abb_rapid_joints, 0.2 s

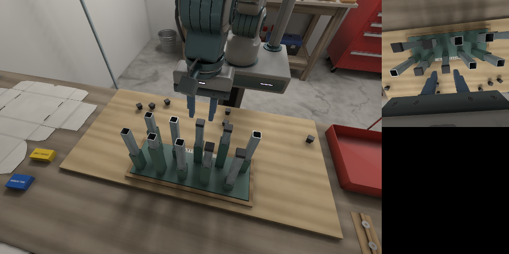R joints 13 26 6 92 -3 63 -6, 580 -79 247, 0 0 -100, -1 -100 0, 36. Torso joints 570. Base. Camera 873 -30 559, -61 -16 -77, -24 97 -1
MoveAbsJ [12.8,25.6,5.7,91.7,-2.8,62.9,-5.9], vmax, fine, tool0;
g_MoveTo 35.8;
Set_torso [570.2];
Set_base [0.0,0.0,0.0];

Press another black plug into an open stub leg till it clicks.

MoveAbsJ [12.2,22.0,5.4,97.1,-2.3,61.2,-3.1], vmax, fine, tool0;
